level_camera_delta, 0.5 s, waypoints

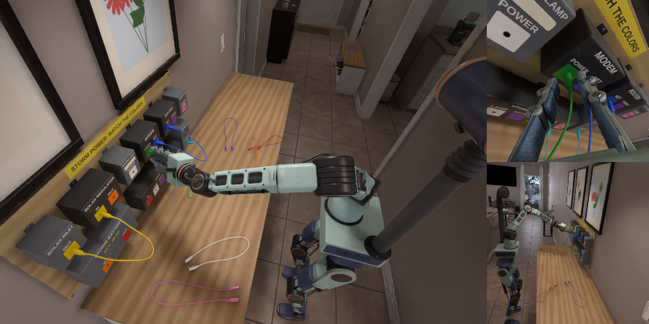R -274 623 622, -71 26 65, 9 -89 45, 30. Base. Camera 992, 5 71 70, 100 -7 0

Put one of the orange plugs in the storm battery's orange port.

R600500490484518504500 B500500500
